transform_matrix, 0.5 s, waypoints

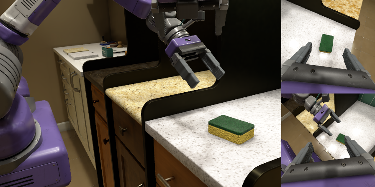R 403 -267 278, 44 61 -66, 80 -60 -1, 94. L 519 -168 138, 18 -71 -68, -97 -25 0, 94. Camera 104 -705 318, 37 88 -31, 91 -41 -6
right matrix: 0.402 0.803 0.439 0.403 0.526 -0.595 0.607 -0.267 0.749 -0.013 -0.662 0.278; gripper: 0.094
left matrix: 0.172 -0.968 0.184 0.519 -0.661 -0.252 -0.707 -0.168 0.731 0.000 -0.683 0.138; gripper: 0.094

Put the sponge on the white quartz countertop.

done
